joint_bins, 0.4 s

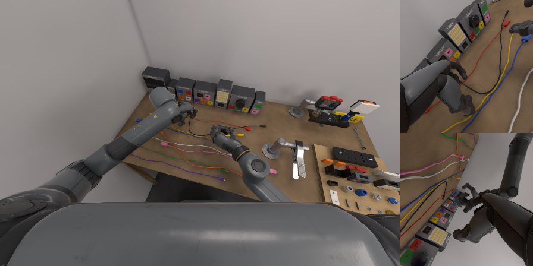R joints -25 38 -33 125 -73 -8 7, 445 -100 960, 98 -12 -18, 13 99 2, 29, tips 25 14 124, 27 84 125, 6 35 77, -12 33 68. L joints 25 35 -41 113 35 -72 19, 532 64 894, -8 3 -100, -80 60 8, 26, tips 17 -18 108, 27 -78 111, 6 -44 75, -13 -40 66. Torso joints 699. Base. Head 0 58. Camera 119 0 1439, 53 0 -85, 0 -100 0

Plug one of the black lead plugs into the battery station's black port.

128 128 128 128 128 128 128 76 128 128 128 128 128 128 128 128 128 128 128 128 167 122 132 69 203 154 30 43 128 128 128 128 135 128 128 128 128 128 128 128 128 128 128 128 128 128
